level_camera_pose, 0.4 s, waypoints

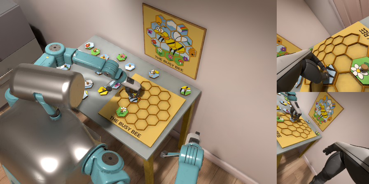R 148 912 383, 0 100 0, 40 0 92, 96, tips 15 -12 123, 21 106 124, 4 106 125. L -78 1062 764, 0 100 0, -100 0 10, 1, tips 15 -34 124, 16 -56 126, 6 -45 62. Base. Camera 1104, -4 80 60, 100 5 0
R537728346500600500540500592096t500500500i500500500m500500500 L480765441500600500400500510001t500500500i500500500m500500500 B500500500

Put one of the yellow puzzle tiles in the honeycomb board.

R537728346500600500541500591096 L480766441500600500401500511006t500503500i499496500
